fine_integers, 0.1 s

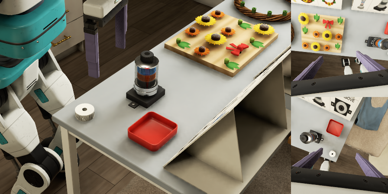R 490 -281 252, 0 0 -100, 0 -100 0, 128. L 522 196 259, 0 0 -100, 0 -100 0, 128. Camera 943 -1141 889, -30 73 -61, 92 40 3
49006,-28103,25244,-31414,6,-11,12800,52202,19637,25888,31410,5,-9,12800

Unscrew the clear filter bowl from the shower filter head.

49045,-27711,25343,-31372,1582,-13,12800,52207,19615,25898,31412,7,-6,12800
